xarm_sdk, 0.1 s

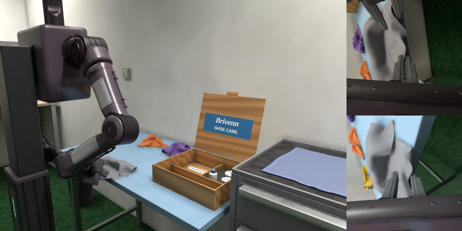R 181 -75 14, 74 35 -57, -52 -25 -82, 22. L 158 9 15, 75 -34 -57, -52 24 -82, 2. Base. Camera -363 -1035 523, 71 68 -21, 69 -72 0
right.set_servo_cartesian([181.1, -74.6, 14.2, -125.1, -0.1, -64.8])
right.set_gripper_position(172)
left.set_servo_cartesian([157.6, 9.5, 14.9, -124.8, 0.1, -114.8])
left.set_gripper_position(15)
base.move(0.0, 0.0, 0.0)

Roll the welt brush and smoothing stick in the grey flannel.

right.set_servo_cartesian([179.9, -74.7, 14.2, -125.0, 0.0, -64.7])
right.set_gripper_position(2)
left.set_servo_cartesian([157.7, 9.5, 14.9, -124.8, 0.1, -114.8])
left.set_gripper_position(1)
base.move(-0.1, 0.0, 0.0)
